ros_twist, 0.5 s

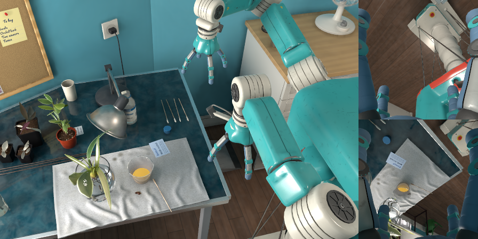R 330 -424 357, 0 0 -100, 0 100 0, 126, tips 0 -73 123, 72 0 123, 0 72 123, -72 0 123. L 351 -52 360, 0 0 -100, 0 -100 0, 126, tips 0 73 123, 73 0 123, 0 -73 123, -73 0 123. Camera 634 452 1052, -17 -68 -72, -97 23 1

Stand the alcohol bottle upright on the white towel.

right_twist: {linear: {x: 0.050, y: -0.020, z: -0.029}, angular: {x: -0.05, y: -0.10, z: 0.10}}
right_gripper: {position: 0.113}
right_thumb: {thumb_x: 0.000, thumb_y: 0.021, thumb_z: 0.006}
right_index: {index_x: -0.031, index_y: 0.000, index_z: 0.008}
right_middle: {middle_x: 0.000, middle_y: -0.031, middle_z: 0.008}
right_ring: {ring_x: 0.031, ring_y: 0.000, ring_z: 0.008}
left_twist: {linear: {x: 0.000, y: 0.000, z: 0.000}, angular: {x: 0.00, y: 0.00, z: 0.00}}
left_gripper: {position: 0.126}
left_thumb: {thumb_x: 0.000, thumb_y: 0.000, thumb_z: 0.000}
left_index: {index_x: 0.000, index_y: 0.000, index_z: 0.000}
left_middle: {middle_x: 0.000, middle_y: 0.000, middle_z: 0.000}
left_ring: {ring_x: 0.000, ring_y: 0.000, ring_z: 0.000}
